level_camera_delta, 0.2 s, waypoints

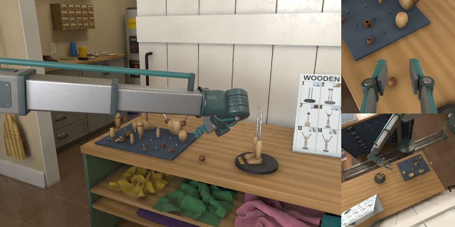R 104 362 946, -30 61 74, 86 -16 48, 32. Base. Camera 474, 0 30 95, 100 2 0

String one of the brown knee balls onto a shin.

R500532499504509518500 B500500500
